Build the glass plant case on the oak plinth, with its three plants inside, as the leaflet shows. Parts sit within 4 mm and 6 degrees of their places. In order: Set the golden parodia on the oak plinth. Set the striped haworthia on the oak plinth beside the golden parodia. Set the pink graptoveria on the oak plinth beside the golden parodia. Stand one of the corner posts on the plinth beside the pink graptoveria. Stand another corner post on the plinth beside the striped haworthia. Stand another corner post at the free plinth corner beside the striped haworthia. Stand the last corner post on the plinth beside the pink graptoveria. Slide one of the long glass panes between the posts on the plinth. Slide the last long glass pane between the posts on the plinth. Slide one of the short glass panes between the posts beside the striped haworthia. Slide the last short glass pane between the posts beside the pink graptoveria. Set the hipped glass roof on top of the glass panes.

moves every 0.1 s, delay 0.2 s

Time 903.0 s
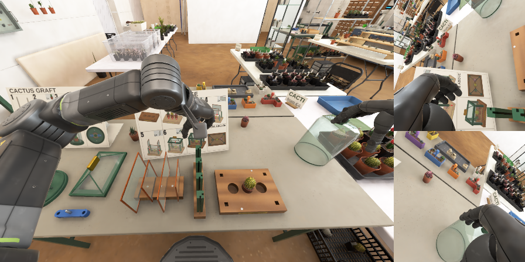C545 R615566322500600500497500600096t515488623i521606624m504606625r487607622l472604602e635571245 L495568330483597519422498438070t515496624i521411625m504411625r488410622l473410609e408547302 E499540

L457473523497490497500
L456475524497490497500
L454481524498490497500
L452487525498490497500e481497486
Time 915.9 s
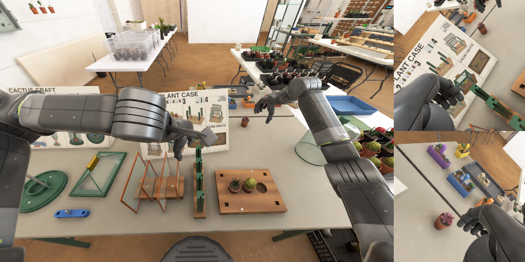C545 R578601388500600499468501595070t515504625i521589625m504589625r488590622l472591608e600580295 L484577314499600500469500405048t515485624i521422626m504422626r488422622l472419609e398540295 E499540

R482515529502496499500 L447502512e453519458
R488510520502497499500 L447503511e459513455
R494504509 L448503511e463511453
R498501502 L448504511500500499500e470509452
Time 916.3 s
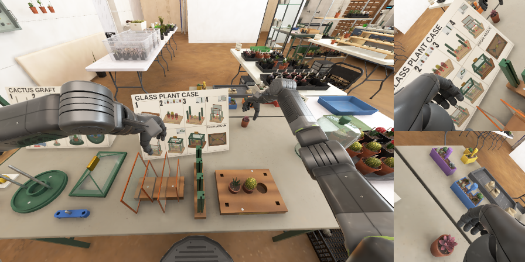C545 R571608401500600500462500593070t515504625i521589625m504589625r488590622l472591608e587575304 L462578319499600500469500405048t515485624i521422626m504422626r488422622l472419609e379547277 E499540

L450504511
L453505510
L463504508
L476503505
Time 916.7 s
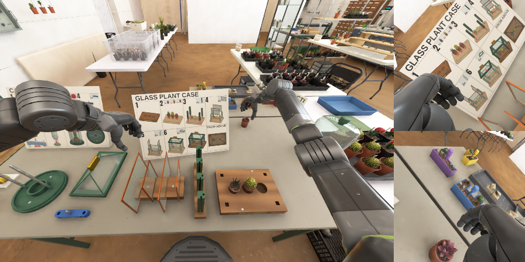C545 R570608402500600500462500593070t515504625i521589625m504589625r488590622l472591608e586574305 L439581324500600500469500405048t515485624i521422626m504422626r488422622l472419609e368550258 E499540

L488500503
L497499500
hold
hold
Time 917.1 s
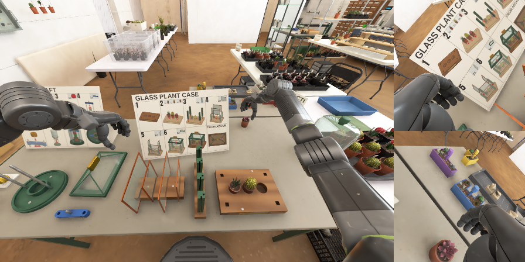C545 R570608402500600500462500593070t515504625i521589625m504589625r488590622l472591608e586574305 L432581326500600500469500405048t515485624i521422626m504422626r488422622l472419609e367551252 E499540

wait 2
R501498499 L502499499
hold
R501498498
hold
